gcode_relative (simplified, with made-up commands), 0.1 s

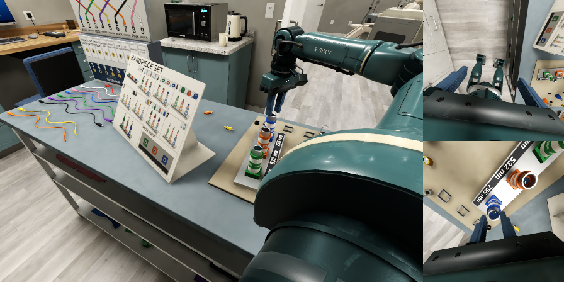R 328 -618 138, 0 0 -100, 29 96 0, 29. L 352 7 401, 0 0 -100, 0 -100 0, 110. Base. Head -47 38. Camera 88 -63 455, 54 -58 -62, -73 -68 0

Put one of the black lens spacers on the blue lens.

T1 G91 G1 X10.6 Y-8.8 Z1.9 A0.0 B0.0 C3.2 S28.8
